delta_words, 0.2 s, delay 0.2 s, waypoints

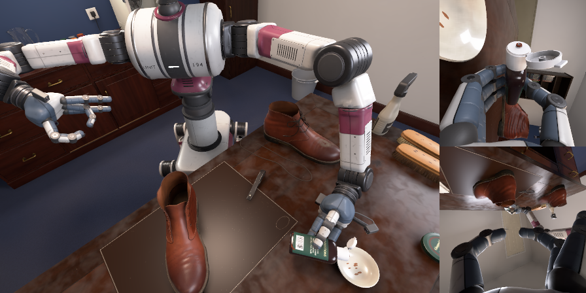R -383 344 435, 80 56 -22, 31 -7 95, 20, tips 0 -20 129, 23 103 129, 0 18 130, -23 103 129. L 184 565 200, -66 13 -74, -10 -99 -9, 23, tips 0 23 144, 23 -17 146, 0 -18 146, -23 -17 146. Camera 631, -7 71 70, 100 9 0

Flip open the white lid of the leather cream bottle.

R right 0 ccw 1 open 1t500499499i500500500m500500500r500499500 L left 1 up 11 near 4 tipaway 14 ccw 3 tipleft 16 close 15t500465481i500520491m500520491r500520491
